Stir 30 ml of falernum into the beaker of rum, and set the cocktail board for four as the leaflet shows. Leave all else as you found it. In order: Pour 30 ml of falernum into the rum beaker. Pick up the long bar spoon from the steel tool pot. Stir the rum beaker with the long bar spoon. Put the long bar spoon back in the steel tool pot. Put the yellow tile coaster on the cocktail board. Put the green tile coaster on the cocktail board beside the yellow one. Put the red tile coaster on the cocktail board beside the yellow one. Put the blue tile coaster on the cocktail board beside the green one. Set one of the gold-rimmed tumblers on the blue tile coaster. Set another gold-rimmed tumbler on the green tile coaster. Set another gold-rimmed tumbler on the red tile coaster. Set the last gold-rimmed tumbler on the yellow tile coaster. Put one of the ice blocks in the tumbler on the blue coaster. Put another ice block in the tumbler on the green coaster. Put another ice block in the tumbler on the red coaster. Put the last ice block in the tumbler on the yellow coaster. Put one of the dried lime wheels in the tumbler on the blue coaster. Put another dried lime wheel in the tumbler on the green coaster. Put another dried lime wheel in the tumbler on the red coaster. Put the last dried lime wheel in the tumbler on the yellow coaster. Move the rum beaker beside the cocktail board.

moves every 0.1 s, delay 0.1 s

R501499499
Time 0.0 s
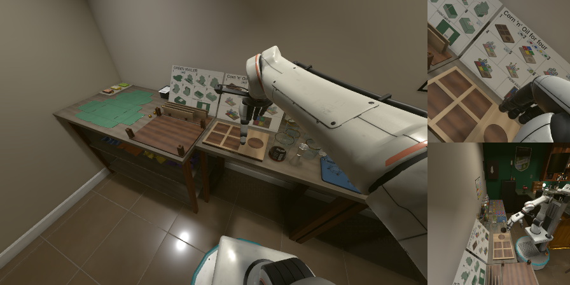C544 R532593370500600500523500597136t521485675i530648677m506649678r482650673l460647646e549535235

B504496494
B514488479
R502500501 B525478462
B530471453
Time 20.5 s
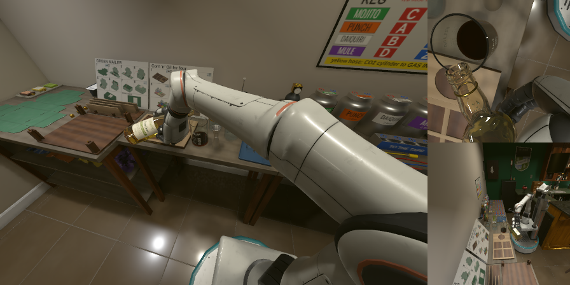C544 R445591373422531555525595481070t517524676i536613678m510616678r485561579l469559572e543533255

R501497499500500503500
hold
hold
R501497502499501503500
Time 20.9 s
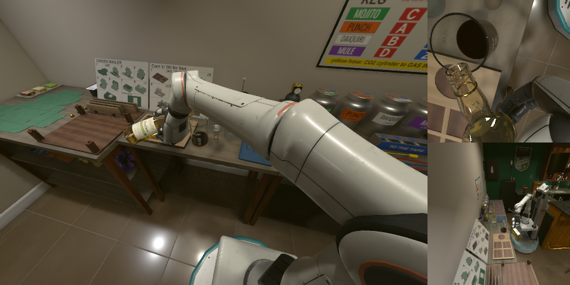C544 R445591373422530555524595481070t517524676i536613678m510617678r485561579l469559572e544533255

R500499506499502504500
R500501509498502506500
R500501509498502507500
R500500508498502507500
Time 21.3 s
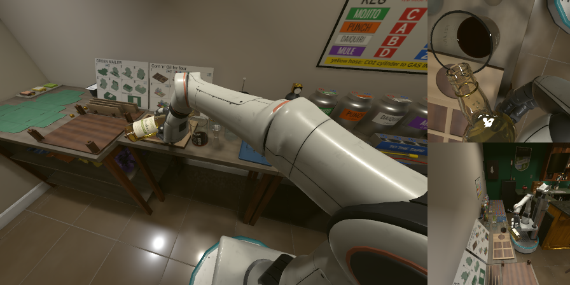C544 R445592376422528556519596479070t517524676i536613678m510617678r485561579l469559572e543534257

R500500507498501506500
R500499505499501504500
hold
hold
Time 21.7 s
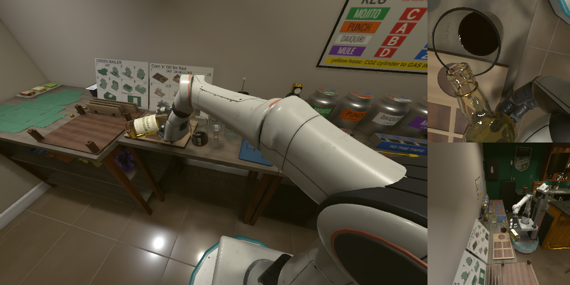C544 R444593379422526557515596477070t517524676i536613678m510617678r485561579l469559572e541534259

hold
hold
R501497499
hold
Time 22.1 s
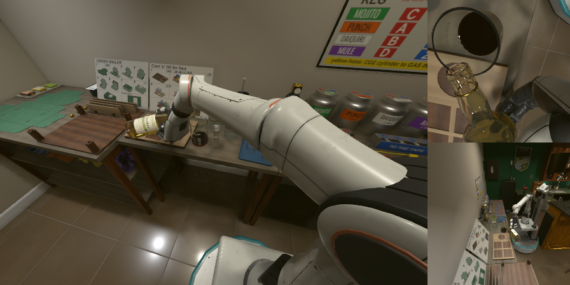C544 R444593379422526557514596477070t517524676i536613678m510617678r485561579l469559572e541534259

hold
hold
hold
hold
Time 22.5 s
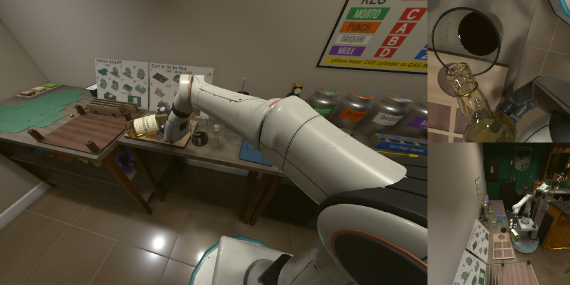C544 R444593379422526557514596477070t517524676i536613678m510617678r485561579l469559572e541534259

hold
hold
hold
hold
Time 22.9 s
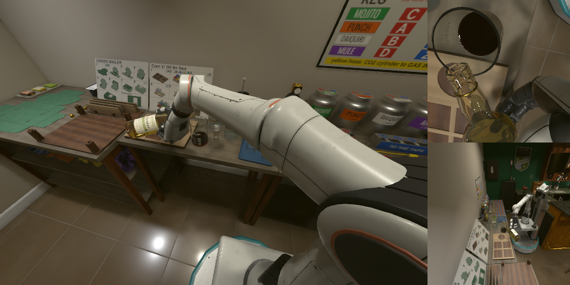C544 R444593379422526557514596477070t517524676i536613678m510617678r485561579l469559572e541534259

hold
hold
hold
hold
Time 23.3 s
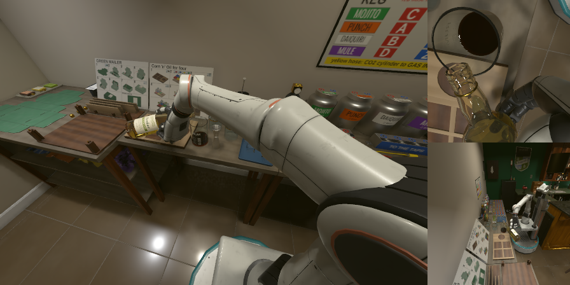C544 R444593379422526557514596477070t517524676i536613678m510617678r485561579l469559572e541534259

R501499499500500504500
R501500499499500505500
R501501498499499504500
R501500498500499504500
